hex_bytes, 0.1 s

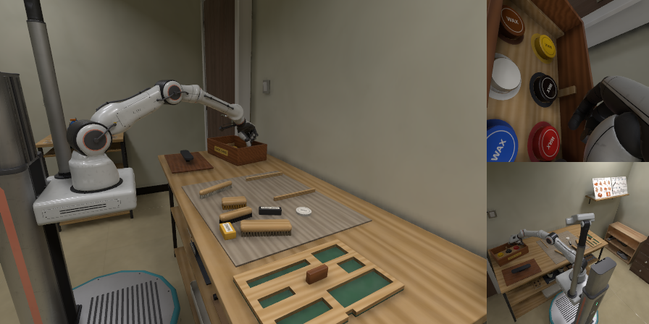R 52 372 1513, 44 90 -1, 4 0 100, 31, tips 22 30 162, 22 103 163, 9 62 104, -14 57 93, -30 55 84. Base. Camera 440, 0 29 96, 100 -1 0

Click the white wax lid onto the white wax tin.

7917A875580681080CD6E8068207F88077E07F88008007E78007FE7F18038047ED800800800
